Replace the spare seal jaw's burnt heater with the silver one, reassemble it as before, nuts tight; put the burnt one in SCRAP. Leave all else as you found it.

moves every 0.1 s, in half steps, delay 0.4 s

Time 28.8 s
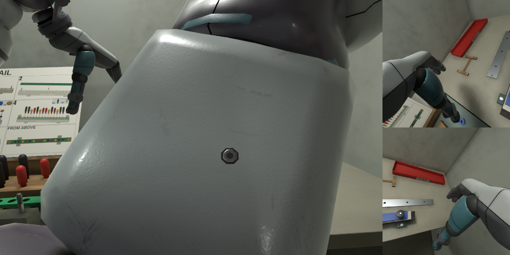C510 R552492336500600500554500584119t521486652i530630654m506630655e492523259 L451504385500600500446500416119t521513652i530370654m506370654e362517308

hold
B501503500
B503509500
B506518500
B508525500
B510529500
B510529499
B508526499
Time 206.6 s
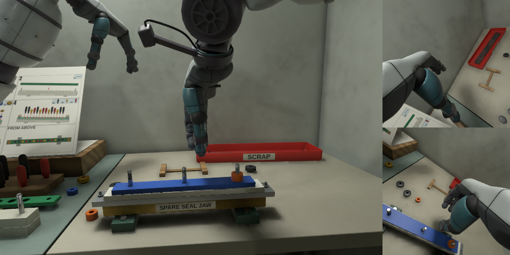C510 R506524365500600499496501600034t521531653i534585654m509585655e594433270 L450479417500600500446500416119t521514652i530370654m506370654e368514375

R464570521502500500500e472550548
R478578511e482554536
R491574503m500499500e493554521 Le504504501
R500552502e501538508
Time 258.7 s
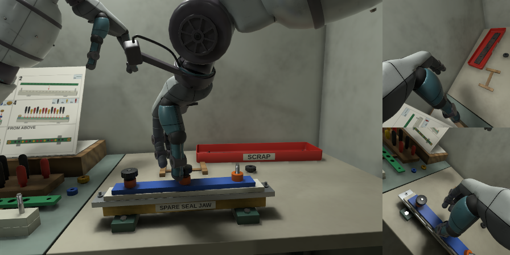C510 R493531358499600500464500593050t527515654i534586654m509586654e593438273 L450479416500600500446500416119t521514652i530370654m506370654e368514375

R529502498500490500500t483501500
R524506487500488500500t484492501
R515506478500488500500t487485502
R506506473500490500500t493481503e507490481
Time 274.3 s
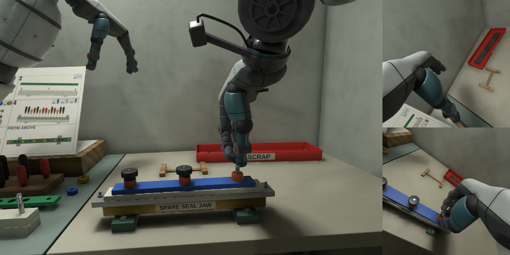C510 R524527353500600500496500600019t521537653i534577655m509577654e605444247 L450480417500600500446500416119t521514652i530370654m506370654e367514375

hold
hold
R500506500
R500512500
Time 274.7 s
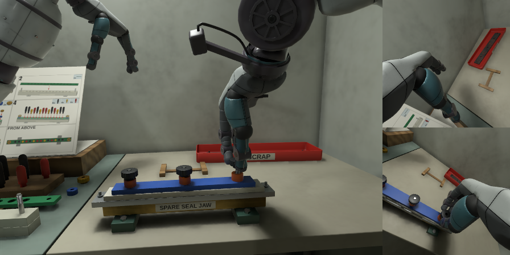C510 R524529353500600500496500600019t521537653i534577655m509577654e605445248 L450479417500600500446500416119t521514652i530370654m506370654e367514375

R500512500
R500504500
hold
hold
R502500502t502512497i499493498m500495498
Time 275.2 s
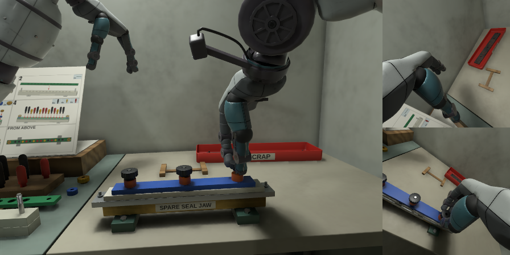C510 R524530353500600500496500600019t521537653i534577655m509577654e605446248 L450479417500600500446500416119t521514652i530370654m506370654e367514375

R501500504t501504499i500498499m500498499
R500502512t499500500i500501500m500501500
R497504520t499500500
R490502525500496500500t500501499i500502500m500502500e492496525
R484504526500492500500t501504499i500502500m500502500e490494529
R482504528500492500500t502506499i500504500m500504500e492494527
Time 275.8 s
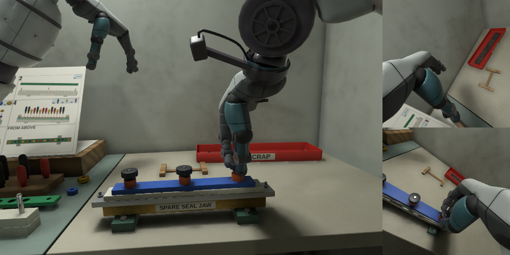C510 R524530353500600500496500600021t521535653i534576654m509577654e605447248 L450479417500600500446500416119t521514652i530370654m506370654e367514375

R484504528500492500500t503508498i500508500m500507500e494498523
R494502529502492500500t502512498m500506501e491498521
R504502529502490500500t500515498m500504501
R514502526502490500500t496518498
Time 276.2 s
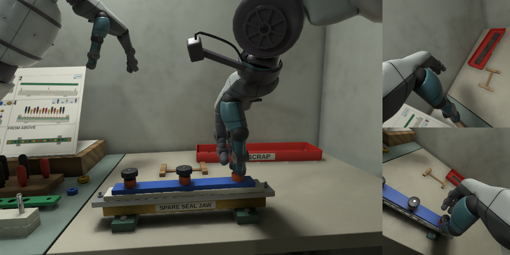C510 R522531357500600500493500600037t519522654i534578654m509579654e604446252 L450479416500600500446500416119t521514652i530370654m506370654e367513375

R523500520502490500500t492515498m500501500
R527504508500490500500t488511498
R531504499500488500500t486504499
R522506487500488500500t487495501
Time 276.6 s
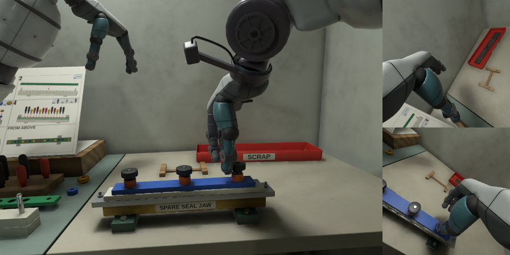C510 R519531361500600499488501599043t529522654i534586654m509585654e602445257 L449480416500600500446500416119t521514652i530370654m506370654e367514376

R515504480500490500500t491490502
R506504477500490500500t495486502
R496504475500490500500t500484503
R487502476500490500500t503485503
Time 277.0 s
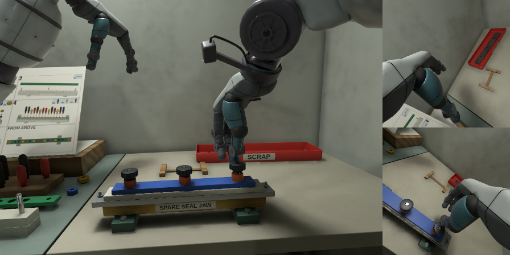C510 R524530363500600500481500598022t522544650i534586654m509586654e603444255 L450479417500600500446500416119t521513652i530370654m506370654e367514376

R481502481500490502500t507488502e501492494
R473500490500490502500t510493502e497494508
R472500498500492500500t511498501e493496517
R475500506500492500500t510503501
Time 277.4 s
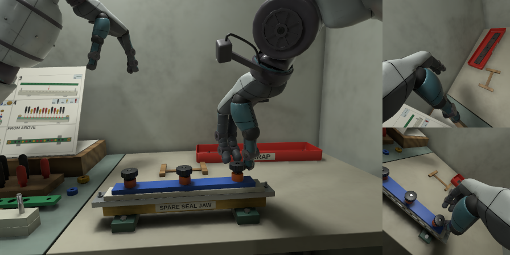C510 R525531360500600500475500597031t512535651i534586654m509586654e604445251 L450479417500600500446500416119t521514652i530370654m506370654e368514376

R478504513500492500500t508509500
R487500522500490500500t505511499
R494500525500490500500t502515499
R504500525500490500500t497517498
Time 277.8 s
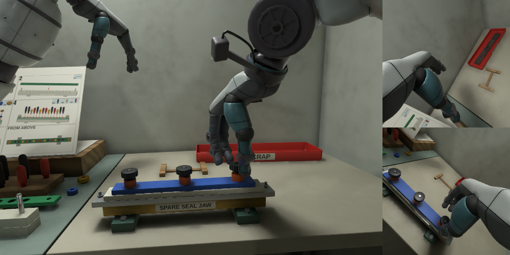C510 R521531357500600500468500595049t519517654i534586654m509586654e604443251 L450479417500600500446500416119t521514652i530370654m506370654e367513375

R513500522502490500500t494518498
R524502516502490500500t492514498
R529502508500490500500t489508499
R529504496500488500500t486499500
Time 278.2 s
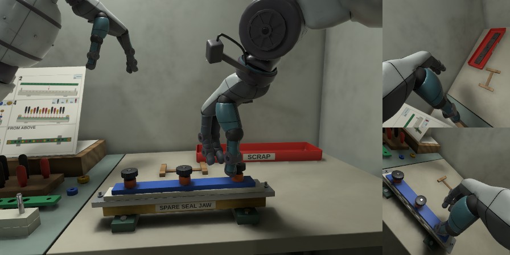C510 R518531360500600500462500592046t532519654i534586654m509586654e602443255 L450479416500600500446500416119t521514652i530370654m506370654e367514375

R522506485500488500500t483492501e508494477
R513506478500490502500t485486502
R504506472500490502500t490481503
R496506473500490500500t497480504
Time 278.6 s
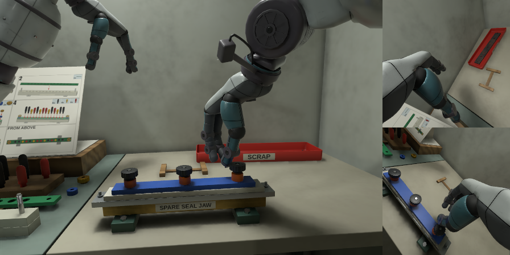C510 R520531363500600500457500590023t532542651i534586654m509586654e602443256 L449479417500600500446500416119t521514652i530370654m506370654e367514375

R485504476498490500500t503483503
R478502483498490500500t507489502
R473500490500490500500t510494501
R474500500500492500500t511500501
